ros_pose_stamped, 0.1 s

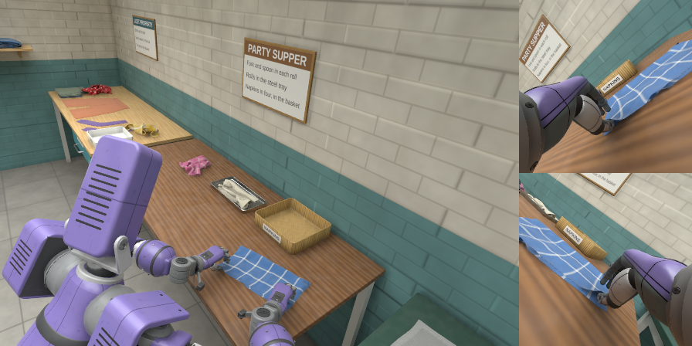R 583 -241 28, 57 3 -82, 80 18 57, 18, tips 15 30 124, 21 63 126, 4 63 125, -13 64 122. L 569 34 28, 57 3 -82, -82 10 -57, 18, tips 15 -30 124, 21 -63 125, 4 -64 125, -13 -63 122. Base. Camera -135 -598 937, 72 51 -46, 60 -79 7
right_pose: {position: {x: 0.5825, y: -0.2411, z: 0.0284}, orientation: {x: 0.606, y: 0.736, z: 0.205, w: 0.222}}
right_gripper: {position: 0.0182}
right_thumb: {thumb_x: 0.0152, thumb_y: 0.0301, thumb_z: 0.1241}
right_index: {index_x: 0.0212, index_y: 0.0634, index_z: 0.1256}
right_middle: {middle_x: 0.0042, middle_y: 0.0632, middle_z: 0.1253}
right_ring: {ring_x: -0.0125, ring_y: 0.0637, ring_z: 0.1216}
left_pose: {position: {x: 0.5689, y: 0.0340, z: 0.0280}, orientation: {x: -0.644, y: 0.703, z: -0.190, w: 0.233}}
left_gripper: {position: 0.0182}
left_thumb: {thumb_x: 0.0154, thumb_y: -0.0303, thumb_z: 0.1244}
left_index: {index_x: 0.0208, index_y: -0.0633, index_z: 0.1255}
left_middle: {middle_x: 0.0042, middle_y: -0.0638, middle_z: 0.1255}
left_ring: {ring_x: -0.0126, ring_y: -0.0635, ring_z: 0.1218}
base: {forward: 0.0000, left: 0.0000, turn_left: 0.000}

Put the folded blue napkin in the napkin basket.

right_pose: {position: {x: 0.5750, y: -0.2413, z: 0.0289}, orientation: {x: 0.608, y: 0.735, z: 0.204, w: 0.220}}
right_gripper: {position: 0.0186}
right_thumb: {thumb_x: 0.0151, thumb_y: 0.0302, thumb_z: 0.1241}
right_index: {index_x: 0.0213, index_y: 0.0633, index_z: 0.1256}
right_middle: {middle_x: 0.0042, middle_y: 0.0631, middle_z: 0.1253}
right_ring: {ring_x: -0.0127, ring_y: 0.0632, ring_z: 0.1216}
left_pose: {position: {x: 0.5612, y: 0.0342, z: 0.0289}, orientation: {x: -0.645, y: 0.703, z: -0.193, w: 0.230}}
left_gripper: {position: 0.0184}
left_thumb: {thumb_x: 0.0153, thumb_y: -0.0304, thumb_z: 0.1244}
left_index: {index_x: 0.0208, index_y: -0.0632, index_z: 0.1255}
left_middle: {middle_x: 0.0046, middle_y: -0.0643, middle_z: 0.1256}
left_ring: {ring_x: -0.0126, ring_y: -0.0631, ring_z: 0.1219}
base: {forward: 0.0003, left: 0.0000, turn_left: 0.000}
